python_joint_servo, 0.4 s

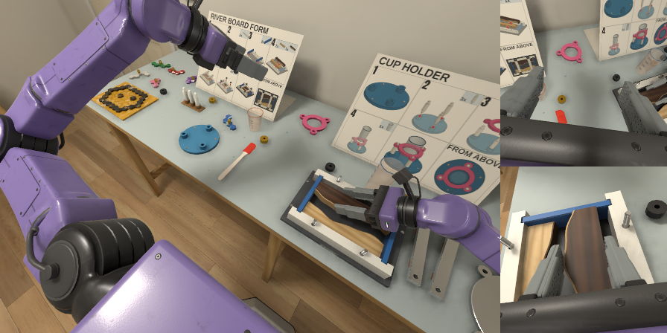R joints 82 49 86 107 114 43 -65, 481 -5 53, 3 83 -55, 100 -4 -1, 51. L joints 124 89 90 119 82 75 -15, 503 313 320, 72 -40 -57, -48 -88 0, 94. Torso joints 687. Base. Head 34 52. Camera 113 43 546, 51 35 -78, 56 -83 0
right.servo_j([1.427, 0.860, 1.500, 1.871, 1.982, 0.750, -1.126])
right.gripper.move(0.051)
left.servo_j([2.158, 1.557, 1.566, 2.075, 1.431, 1.304, -0.269])
left.gripper.move(0.094)
torso.move(0.687)
base.move(0.000, 0.000, 0.000)
head.move(0.600, 0.900)

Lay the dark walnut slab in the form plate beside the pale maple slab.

right.servo_j([1.397, 0.855, 1.493, 1.860, 1.982, 0.731, -1.150])
right.gripper.move(0.041)
